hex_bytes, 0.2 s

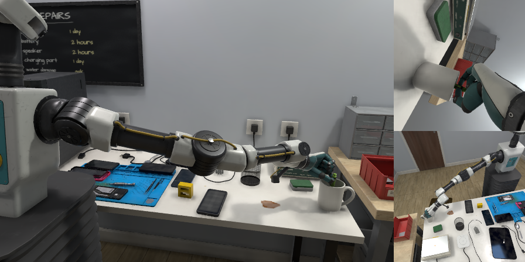R 482 437 863, 80 44 -40, 45 0 89, 2, tips 18 34 106, 18 57 108, 6 45 64, -10 42 57, -22 41 52. Camera 543, 0 29 96, 100 -1 0

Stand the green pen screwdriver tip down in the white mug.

800800800800800800F5D8007CC80D7FF83480D800800800800800800800800800
